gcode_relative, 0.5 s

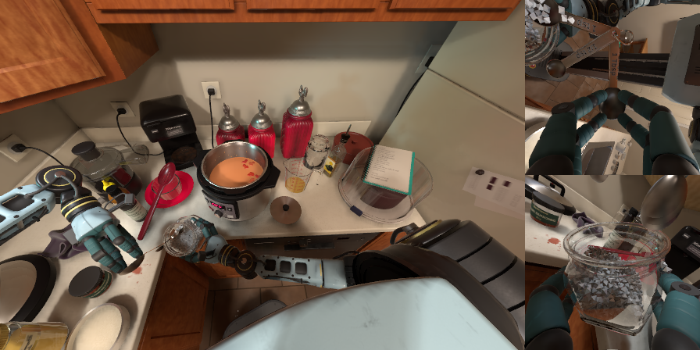R 432 89 83, 76 63 -17, 60 -58 56, 104, tips 18 -59 132, 19 61 131, -19 58 132, -19 -56 131. L 354 195 257, -78 -36 -51, -46 -22 86, 13, tips 19 14 130, 19 -15 131, -19 -16 131, -19 15 131. Base. Head -25 49. Camera 126 -31 678, 59 -27 -76, -42 -91 0

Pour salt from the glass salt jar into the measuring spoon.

T1 G91 G1 X0.0 Y0.0 Z0.0 A0.0 B0.0 C0.0 S89.3
T2 G91 G1 X2.5 Y1.1 Z1.3 A-1.4 B2.5 C0.8 S0.0
